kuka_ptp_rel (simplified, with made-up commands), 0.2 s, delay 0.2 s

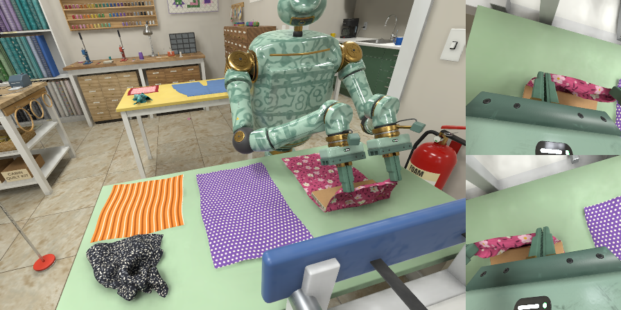R joints 57 13 -50 99 62 -122 95, 580 -71 912, 54 0 -84, -1 -100 0, 2. L joints 47 8 -37 103 54 -125 83, 578 91 910, 55 -1 -83, -1 -100 0, 2. Torso joints 290. Base. Camera 995 -493 1338, -84 19 -51, 25 97 -5

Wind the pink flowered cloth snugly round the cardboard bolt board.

R: PTP_REL {A1 -1.91, A2 0.59, A3 -0.43, A4 3.97, A5 -0.60, A6 -2.23, A7 2.82}
R: GRIP(2.8)
L: PTP_REL {A1 -2.27, A2 0.30, A3 0.02, A4 3.77, A5 -0.31, A6 -1.90, A7 1.63}
L: GRIP(2.6)
